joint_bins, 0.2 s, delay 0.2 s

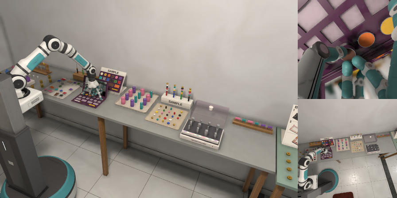R joints 23 50 91 1 37 -25, 601 -226 41, 3 0 -100, 100 1 3, 13, tips 0 -14 146, 89 -29 145, 10 13 145, -8 11 146, -91 -29 145. Torso joints 722. Base. Camera -910 -1374 1219, 78 32 -55, 40 -92 4

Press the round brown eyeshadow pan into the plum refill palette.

128 131 127 128 126 128 0 128 128 128 128 128 128 128 128 128 128 128 128 128 128 128 128 128 128 128
